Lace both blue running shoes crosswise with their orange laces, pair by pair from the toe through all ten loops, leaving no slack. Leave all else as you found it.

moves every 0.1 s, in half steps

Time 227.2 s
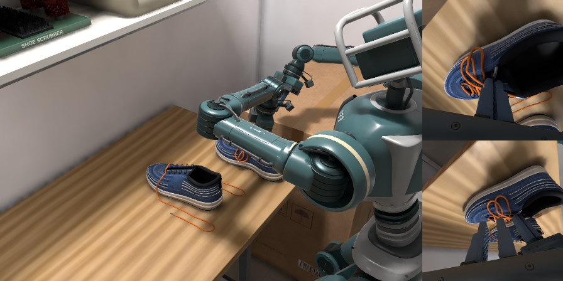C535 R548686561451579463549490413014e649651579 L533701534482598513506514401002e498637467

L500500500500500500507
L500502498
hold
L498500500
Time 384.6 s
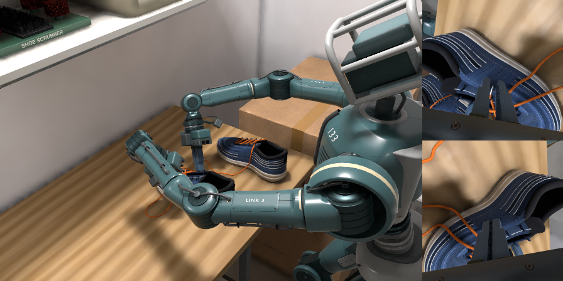C535 R484706501509584447558452434003e552655547 L475707486552584516416547526010e492663416

L502504502500500500490
hold
L502502500
hold
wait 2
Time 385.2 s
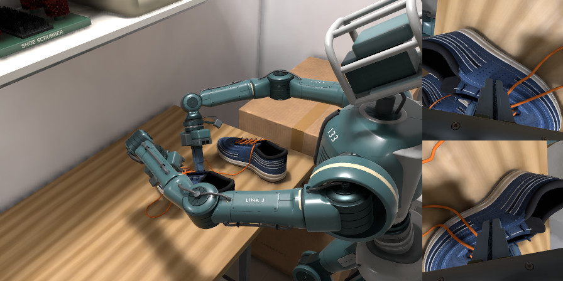C535 R484706501510584447558452434003e552656547 L475707486552584517416547526003e492663416

R511500506504502501500 L501500486497498504500
R522496512512504500500 L499496473494494509500
R530488514530512502500 L503488464487486526500
R535480511548520503500 L509480463480478543500
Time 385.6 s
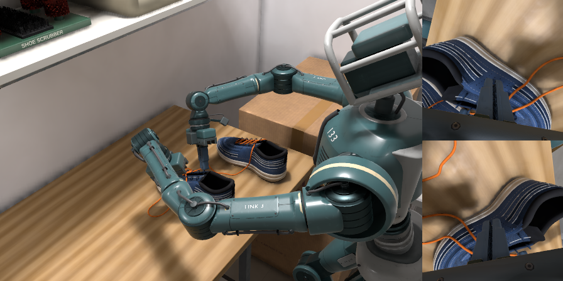C535 R489705503506592460554464424003e555652551 L476705480538591514408536516003e490663408

R541474510558526505500 L512476459474472552500
R545474508558526503500 L514476456474472552500
R561478509547528501500e511438506 L521478443478470541500
R580482509531532500500e525450519 L528482426485466528500
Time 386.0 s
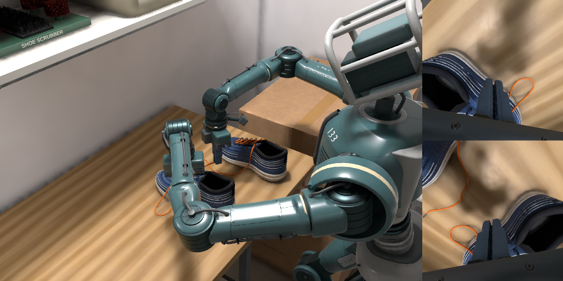C535 R501700505499600496536497407003e558638554 L480701469504600502400504491003e489657395

R597488512514536499500e546468539 L537486409492464513500
R608492512504536499500e560482550 L543490400497464504500
R612494511500536498500e566490551 L544494396498464498500
R604498509498538498500e561494542 L543500402498464498500
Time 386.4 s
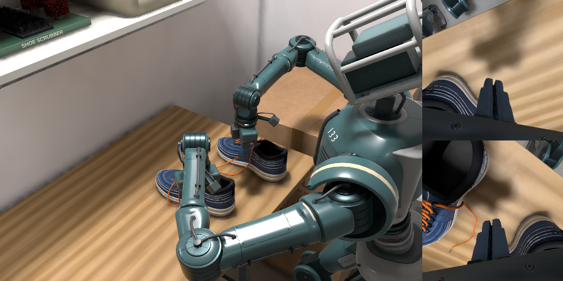C535 R524698507499600501511501401003e569633563 L488699447499600500406500465003e491657376

R568522505498542498500 L529522434498460498500
R528550501500546500500 L513548472500454498500
R492576499500550498500 L499574508500450498500
R470588496498552500500 L490590531500448500500e497536528
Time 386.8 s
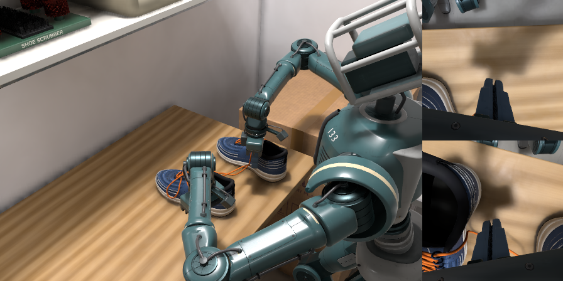C535 R528710507500600501476501403003e572637566 L490710443501600500424500435003e495660367

R461588493500550502500 L491588539500450500500e495538538
R463578489500548502500 L495576538500452502500e495534536
R471560480500540502500 L504560535502460502500e498532532
R478542478500532502511 L509542530502468500511
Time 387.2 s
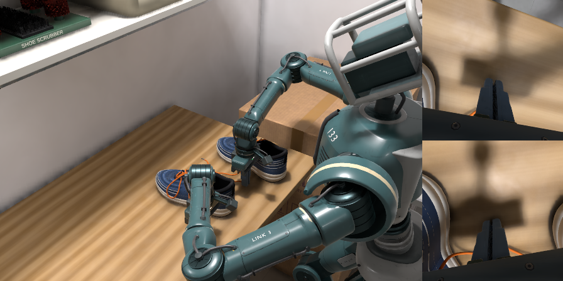C535 R521725504500600500446500416003e565647561 L490726451500600500449500414004e494668375

R488520486500518500500 L507522518502482500500
R495506495500506500500
hold
R498498500500498500522 L500498502500502500522
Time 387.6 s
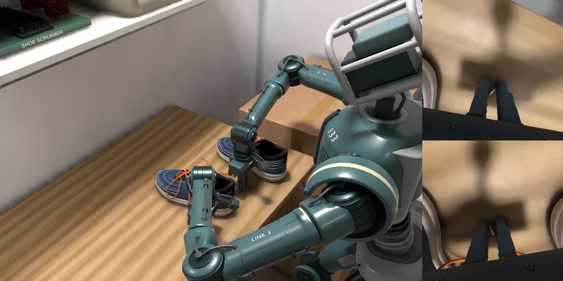C535 R519727503500600500441500419018e563649559 L491727453500600500454500411018e494670377

R487492506500492500500 L488490512500508500500
R473484511500486500500 L476482522500514500500
R465478514500482500500 L469478527500518500500
R467480512500482500500 L471480523500518500500
